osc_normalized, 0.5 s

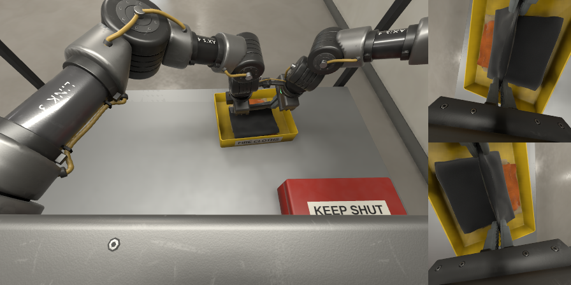R 595 -224 104, 30 12 -95, 94 11 31, 6. L 579 -88 104, 32 -6 -95, -94 -10 -31, 7. Base. Head 0 61. Camera 116 0 672, 48 0 -87, 0 -100 0

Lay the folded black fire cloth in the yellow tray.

[-0.173, -0.020, -0.114, 0.001, 0.013, -0.001, 0.88, -0.172, -0.016, -0.119, -0.001, 0.024, -0.001, 0.88, 0.000, 0.000, 0.000, 0.000, 0.000]
